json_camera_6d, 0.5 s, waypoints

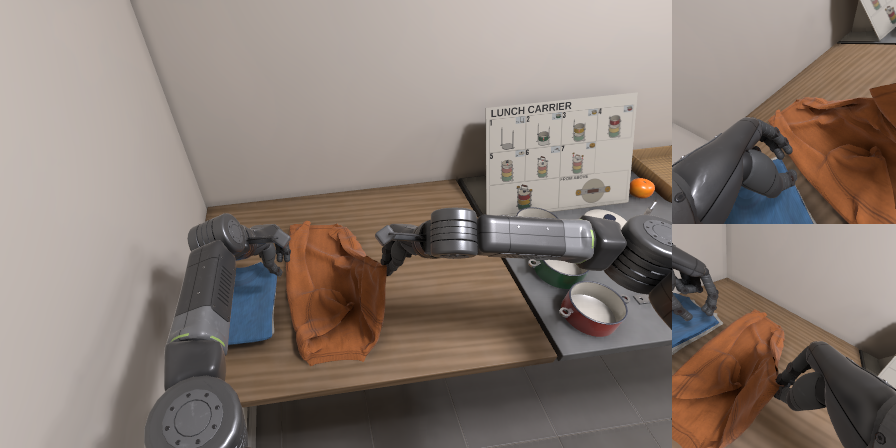R 106 87 790, -22 74 64, -18 -68 71, 0, tips 14 39 125, 22 48 125, 7 48 126, -10 43 56, -22 42 51. L -121 86 836, 23 70 68, -15 71 -69, 22, tips 15 -28 124, 24 -65 125, 6 -66 125, -10 -40 66, -22 -39 59. Base. Camera 764, -4 -72 -69
{"right": {"position": [0.106, 0.087, 0.790], "rotation": [-0.960, -0.039, -0.278, -0.180, -0.676, 0.714], "gripper": 0.000, "thumb": [0.014, 0.039, 0.125], "index": [0.022, 0.048, 0.125], "middle": [0.007, 0.048, 0.126], "ring": [-0.010, 0.043, 0.056], "little": [-0.022, 0.042, 0.051]}, "left": {"position": [-0.121, 0.086, 0.836], "rotation": [0.961, -0.056, -0.271, -0.152, 0.711, -0.686], "gripper": 0.022, "thumb": [0.015, -0.028, 0.124], "index": [0.024, -0.065, 0.125], "middle": [0.006, -0.066, 0.125], "ring": [-0.010, -0.040, 0.066], "little": [-0.022, -0.039, 0.059]}, "base": [0.000, 0.000, 0.000]}

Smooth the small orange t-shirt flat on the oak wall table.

{"right": {"position": [0.098, 0.086, 0.786], "rotation": [-0.970, -0.043, -0.241, -0.147, -0.683, 0.716], "gripper": 0.000, "thumb": [0.018, 0.064, 0.115], "index": [0.020, 0.037, 0.120], "middle": [0.005, 0.037, 0.120], "ring": [-0.010, 0.043, 0.056], "little": [-0.022, 0.042, 0.051]}, "left": {"position": [-0.155, 0.080, 0.839], "rotation": [0.957, -0.048, -0.286, -0.169, 0.709, -0.684], "gripper": 0.022, "thumb": [0.015, -0.028, 0.124], "index": [0.025, -0.065, 0.126], "middle": [0.006, -0.066, 0.125], "ring": [-0.010, -0.040, 0.066], "little": [-0.021, -0.039, 0.059]}, "base": [0.000, 0.000, 0.000]}
